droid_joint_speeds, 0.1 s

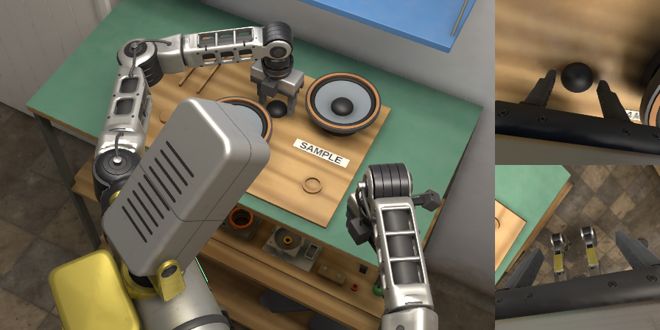R joints 126 31 -99 99 -58 95 -112, 392 -99 207, 0 0 -100, 0 -100 0, 110. L joints 82 66 -76 91 87 -97 58, 459 385 34, 0 0 -100, 56 -83 0, 63. Torso joints 320. Base. Camera -12 -515 1279, 22 52 -83, 90 -43 -3

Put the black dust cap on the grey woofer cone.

[0.00, 0.00, 0.00, 0.00, 0.00, 0.00, 0.00, 0.00, -0.05, -0.01, -0.01, 0.00, -0.02, 0.06, 0.00, 0.42, 0.000, 0.000, 0.000, 0.00]
